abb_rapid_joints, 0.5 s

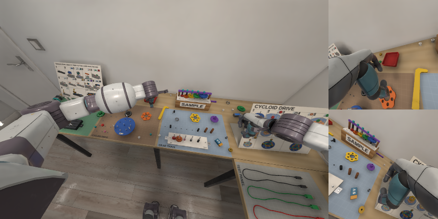R joints 77 86 -92 130 37 -51 65, 503 -381 150, 0 0 -100, 100 0 0, 10, tips 24 37 133, 26 80 135, 9 54 93. L joints 65 45 -73 109 26 -92 90, 675 206 106, -1 3 -100, -85 -52 -1, 19, tips 24 -31 133, 25 -86 135, 9 -54 93. Torso joints 554. Base. Head 9 50. Camera 124 11 710, 64 10 -76, 15 -99 0
T_ROB_R: MoveAbsJ [77.0,86.0,-92.1,130.4,37.0,-50.6,64.5], vmax, fine, tool0;
T_ROB_R: g_MoveTo 10.0;
T_ROB_R: Set_thumb [23.8,36.7,133.4];
T_ROB_R: Set_index [26.0,79.8,134.9];
T_ROB_R: Set_middle [8.6,54.4,92.8];
T_ROB_L: MoveAbsJ [64.8,44.8,-72.7,108.8,26.5,-92.0,90.4], vmax, fine, tool0;
T_ROB_L: g_MoveTo 19.0;
T_ROB_L: Set_thumb [23.9,-30.6,133.2];
T_ROB_L: Set_index [25.3,-85.5,134.9];
T_ROB_L: Set_middle [8.8,-54.3,92.5];
Set_torso [554.4];
Set_base [0.0,0.0,0.0];
Set_head [8.5,49.8];

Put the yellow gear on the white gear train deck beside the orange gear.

T_ROB_R: MoveAbsJ [77.0,86.0,-92.1,130.4,37.1,-50.6,64.5], vmax, fine, tool0;
T_ROB_R: Set_thumb [23.9,36.7,133.5];
T_ROB_R: Set_index [26.0,80.0,134.8];
T_ROB_R: Set_middle [8.6,54.7,92.4];
T_ROB_L: MoveAbsJ [67.1,43.8,-68.7,92.3,28.9,-89.9,91.8], vmax, fine, tool0;
T_ROB_L: g_MoveTo 19.4;
T_ROB_L: Set_thumb [24.0,-30.1,133.2];
T_ROB_L: Set_index [25.2,-85.4,134.9];
T_ROB_L: Set_middle [8.8,-54.9,92.0];
